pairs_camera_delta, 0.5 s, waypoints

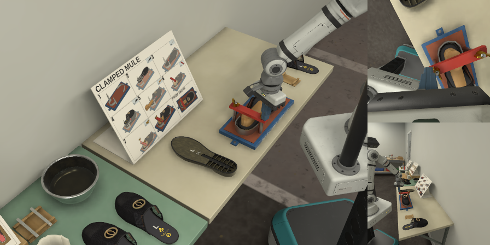R 277 -22 1539, 1 73 69, -58 -56 60, 0. Base. Camera 1156, 0 -73 -68

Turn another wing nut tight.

position x=-14 y=-2 z=+3 rotation rx=-0.1 ry=-0.4 rz=+0.3 | base forward=+0 left=+0 turn_left=+0.0
